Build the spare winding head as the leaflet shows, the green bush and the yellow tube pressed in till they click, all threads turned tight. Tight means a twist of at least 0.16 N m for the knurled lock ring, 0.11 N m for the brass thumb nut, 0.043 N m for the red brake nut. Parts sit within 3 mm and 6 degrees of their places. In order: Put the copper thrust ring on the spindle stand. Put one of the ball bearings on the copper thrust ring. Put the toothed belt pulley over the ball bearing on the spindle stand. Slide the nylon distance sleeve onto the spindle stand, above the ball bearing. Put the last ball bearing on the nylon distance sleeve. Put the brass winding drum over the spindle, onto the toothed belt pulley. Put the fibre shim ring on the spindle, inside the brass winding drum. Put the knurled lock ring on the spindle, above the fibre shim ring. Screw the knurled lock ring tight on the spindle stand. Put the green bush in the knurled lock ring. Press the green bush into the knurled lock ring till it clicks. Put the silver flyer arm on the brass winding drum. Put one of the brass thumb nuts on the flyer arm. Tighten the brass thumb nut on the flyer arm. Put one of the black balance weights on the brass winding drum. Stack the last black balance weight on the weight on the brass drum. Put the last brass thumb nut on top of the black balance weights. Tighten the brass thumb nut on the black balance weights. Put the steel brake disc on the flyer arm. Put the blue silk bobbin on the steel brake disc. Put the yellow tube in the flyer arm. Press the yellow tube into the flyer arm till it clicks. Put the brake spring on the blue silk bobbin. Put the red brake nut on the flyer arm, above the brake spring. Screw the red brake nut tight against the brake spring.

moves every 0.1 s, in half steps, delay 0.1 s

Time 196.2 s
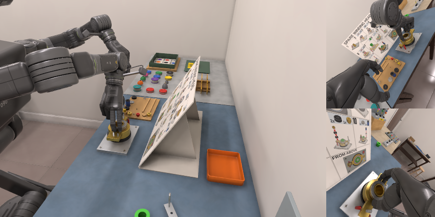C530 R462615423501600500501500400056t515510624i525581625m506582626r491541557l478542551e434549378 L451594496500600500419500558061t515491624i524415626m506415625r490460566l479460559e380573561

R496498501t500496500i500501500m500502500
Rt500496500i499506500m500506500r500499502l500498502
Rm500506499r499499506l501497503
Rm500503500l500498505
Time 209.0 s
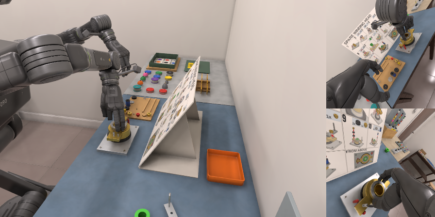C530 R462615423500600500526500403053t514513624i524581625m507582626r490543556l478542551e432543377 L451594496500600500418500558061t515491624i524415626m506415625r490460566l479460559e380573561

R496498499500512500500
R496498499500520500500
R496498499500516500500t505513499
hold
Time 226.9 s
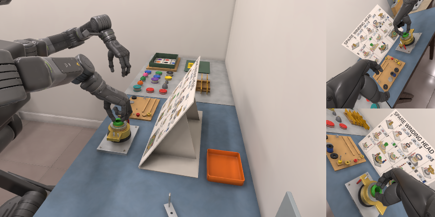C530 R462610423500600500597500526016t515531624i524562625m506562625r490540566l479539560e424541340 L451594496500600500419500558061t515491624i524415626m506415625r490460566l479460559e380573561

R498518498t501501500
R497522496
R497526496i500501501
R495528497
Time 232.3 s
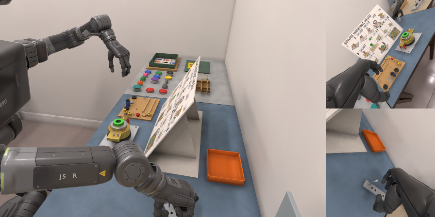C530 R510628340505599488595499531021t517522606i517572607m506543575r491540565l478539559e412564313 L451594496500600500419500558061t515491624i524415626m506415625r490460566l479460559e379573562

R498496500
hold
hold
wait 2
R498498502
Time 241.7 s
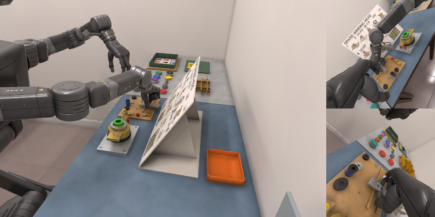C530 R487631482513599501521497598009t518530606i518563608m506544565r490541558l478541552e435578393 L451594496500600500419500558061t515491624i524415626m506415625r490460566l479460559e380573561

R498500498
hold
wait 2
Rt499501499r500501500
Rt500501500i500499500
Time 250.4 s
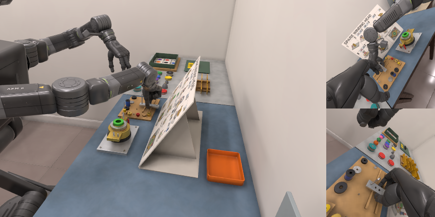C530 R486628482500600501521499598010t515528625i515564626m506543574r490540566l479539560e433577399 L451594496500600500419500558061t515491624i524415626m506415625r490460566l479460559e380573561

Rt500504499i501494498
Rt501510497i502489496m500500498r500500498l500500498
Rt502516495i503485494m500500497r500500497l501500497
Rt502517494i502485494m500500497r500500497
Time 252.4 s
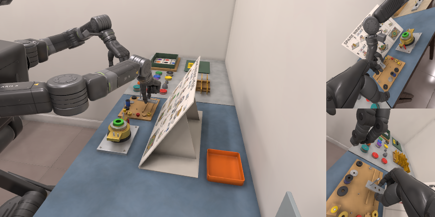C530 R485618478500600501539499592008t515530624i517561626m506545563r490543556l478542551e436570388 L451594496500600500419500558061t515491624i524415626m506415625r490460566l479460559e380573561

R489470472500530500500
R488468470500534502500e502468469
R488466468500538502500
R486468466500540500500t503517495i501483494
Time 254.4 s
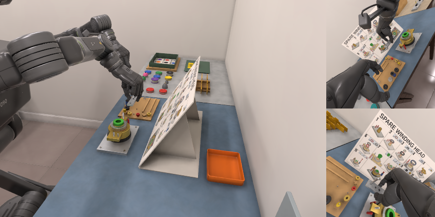C530 R473602445502600500598498481008t517530625i515561626m507545562r490543556l478542551e431540372 L451594496500600500419500558061t515491624i524415626m506415625r490460566l479460559e380573561

R488496466500540500500
R488496466500540500500
R488496466500540500500
R488498466500538500500e492484512
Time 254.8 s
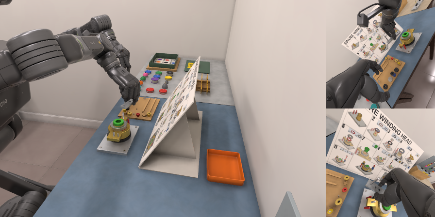C530 R471601438502600499589498454008t517530625i515561626m507545562r490543556l478542551e430539373 L451594496500600500418500558061t515491624i524415626m506415625r490460566l479460559e380573561

R488498466500538500500e490480512
R488498466498540500500
R487500464498540500500t500516495
R487504464500540500500
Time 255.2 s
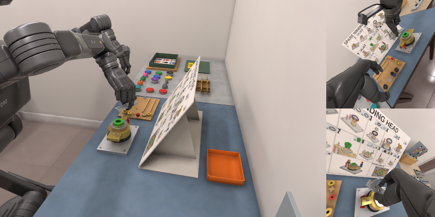C530 R468601432502600498572498431008t517530625i515561626m507545562r490543556l478542551e429537375 L451594496500600500419500558061t515491624i524415626m506415625r490460566l479460559e380573561

R487502464500540500500
R488502466500538500500
R486504466500538500500e498496500
R486506466500540500500e495490505
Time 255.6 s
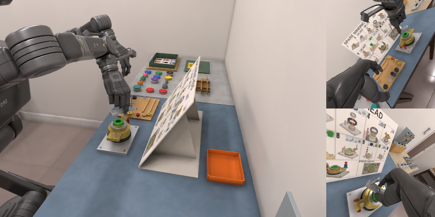C530 R466602425502600498551498414008t516530624i515561626m507545562r490543556l478542551e430538374 L451594496500600500419500558061t515491624i524415626m506415625r490460566l479460559e380573561

R488504466498540500500e492484510
R488506468498538500500e494488509
R488506468500538500500e496492501
R488508468500536500500e499498494
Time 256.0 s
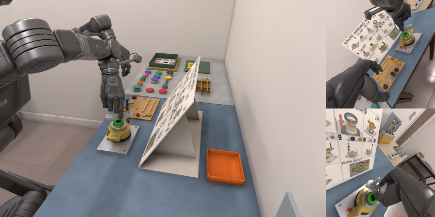C530 R463604418501600497525497403008t516530624i515561626m507545562r490543556l478542551e428535375 L451594496500600500419500558061t515491624i524415626m506415625r490460566l479460559e380573561

R490508467500534500500e496492499
R492506477500524500500e493488505
R494500489500512500500
hold
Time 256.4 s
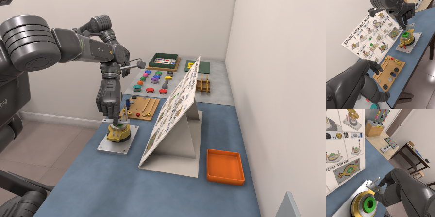C530 R462606413501600497504497400008t516530624i515561626m507545562r490543556l478542551e427533374 L451594496500600500419500558061t515491624i524415626m506415625r490460566l479460559e380573561

hold
hold
R496504491500510500500
R492508481500520500500
R492510479500522500500
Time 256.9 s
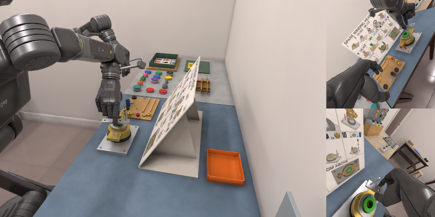C530 R461606413501600497501497400008t516530624i515561626m507545562r490543556l478542551e427533374 L451594496500600500418500558061t515491624i524415626m506415625r490460566l479460559e380573561

R492508481500520500500
R493508485500516500500
R494508487500514500500
R496510489500510500500
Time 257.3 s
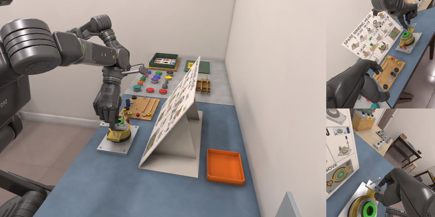C530 R460609409500600497487497401008t516530624i515561626m507545562r490543556l478542551e428535372 L451594496500600500419500558061t515491624i524415626m506415625r490460566l479460559e380573561

R496510491500508500500
R497506494
hold
hold
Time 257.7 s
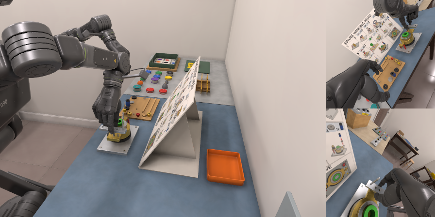C530 R460611408500600497481497402008t516530624i515561626m507545562r490543556l478542551e429536371 L451594496500600500419500558061t515491624i524415626m506415625r490460566l479460559e380573561

R498498498
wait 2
R498500498500498500500
R498500500500494500500
R498502500502492500500
R500502500502492500500
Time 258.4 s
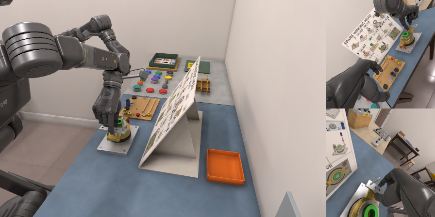C530 R460611408500600497484497401008t516530624i515561626m507545562r490543556l478542551e429536372 L451594496500600500418500558061t515491624i524415626m506415625r490460566l479460559e380573561

R500502500
R500504500500498500500
R498508498
R497510496
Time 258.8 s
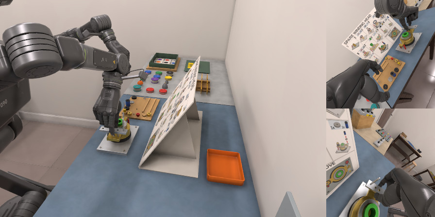C530 R460612408500600497487497401008t516530624i515561626m507545562r490543556l478542551e429537371 L451594496500600500419500558061t515491624i524415626m506415625r490460566l479460559e380573561

R497508496
R498508498
R498508498
R498508498
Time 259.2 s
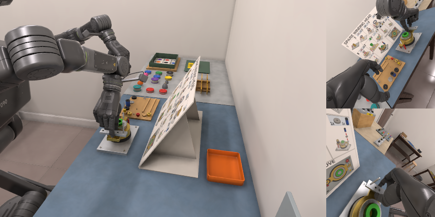C530 R460615408500600497487497401008t516530624i515561626m507545562r490543556l478542551e430538371 L451594496500600500419500558061t515491624i524415626m506415625r490460566l479460559e380573561

R500506498
hold
hold
Rt500512497i502487496
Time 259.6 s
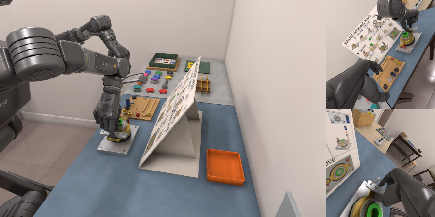C530 R460616408500600497487497401008t515530624i515561626m507545562r490543556l478542551e430539372 L451594496500600500419500558061t515491624i524415626m506415625r490460566l479460559e380573561

Rt500504499i501496499
Rt500499500i500501500
R498500498t500498500i500501500
Rt500497500i499501499
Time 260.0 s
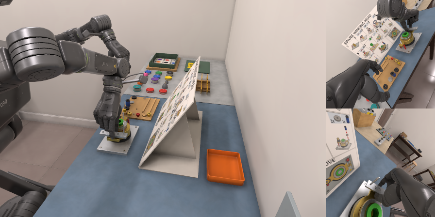C530 R460616408500600497487497401010t515529624i515564626m507545562r490543556l478542551e430539372 L451594496500600500419500558061t515491624i524415626m506415625r490460566l479460559e380573561

Rt500497500i499501499
Rt500494500i499503499
Ri500503500
Rt501493501
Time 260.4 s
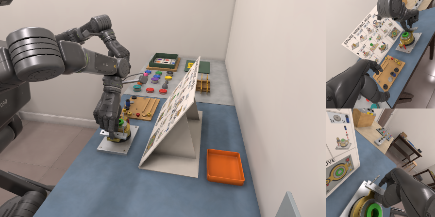C530 R460616408500600497487497401012t515528624i515566625m507545562r490543556l478542551e430539372 L451594496500600500419500558061t515491624i524415626m506415625r490460566l479460559e380573561

Rt500493501
Rt500492501
Rt500492501
Rt500491501
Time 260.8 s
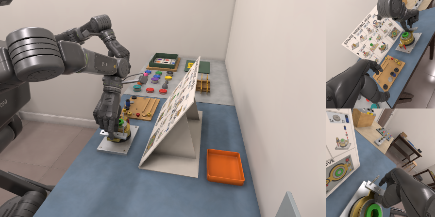C530 R460616408500600497487497401014t515527624i515567626m507545562r490543556l478542551e430539371 L451594496500600500419500558061t515491624i524415626m506415625r490460566l479460559e380573561

hold
Rt501490501
hold
R498498502t501489502
R498494502t500489502
R498490502t500488502
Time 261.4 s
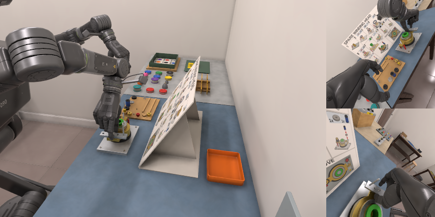C530 R460616407500600497486497401015t515526624i515567626m507545562r490543556l478542551e430539371 L451594496500600500419500558061t515491624i524415626m506415625r490460566l479460559e380573561

R498486502
R498484502t500489501
R498480502
R498480502
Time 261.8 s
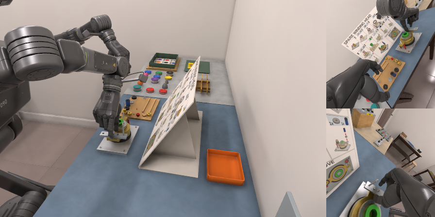C530 R460614408500600497487497401018t516524625i515567626m507545562r490543556l478542551e430538371 L451594496500600500419500558061t515491624i524415626m506415625r490460566l479460559e380573561

R498480500
R498486498t499500500i500501500m500500502r500499501l500499501
Rt500508499m500499505r500500503
Rt500510499i500499500m500500506r500498506l501498505
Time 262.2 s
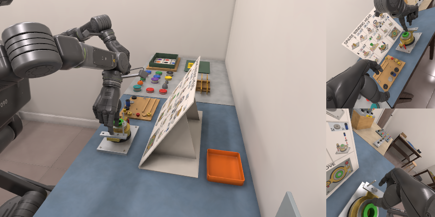C530 R460611408500600497487497401026t515516625i515568626m506545563r490543556l478541551e429536371 L451594496500600500418500558061t515491624i524415626m506415625r490460566l479460559e380573561

Rt500508499i500499500r500499504l501499504
Rm500501504r500497504
Rm500500502r500498504l501499503
Rm500500502
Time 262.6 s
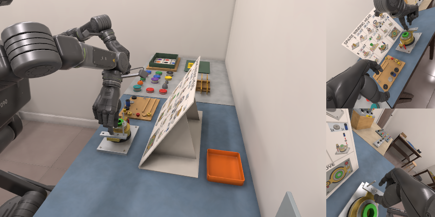C530 R460611408500600497487497401015t515526624i515568626m507545569r490541562l478540555e429536371 L451594496500600500419500558061t515491624i524415626m506415625r490460566l479460559e380573561

Rm500500502l500499502
Rr500501501l500500502
Rm500500502
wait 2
R498480500500498500500m499499501e493486505
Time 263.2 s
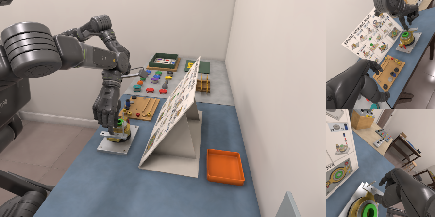C530 R460611408500600497487497401015t515526624i515567626m507544573r490540566l479539559e429536371 L451594496500600500419500558061t515491624i524415626m506415625r490460566l479460559e380573561

R498464502500492500500t500497500i500502500
R500454510500480498500m500500501
R499456518500468500500t500498500m500500501
R501464528500454500500
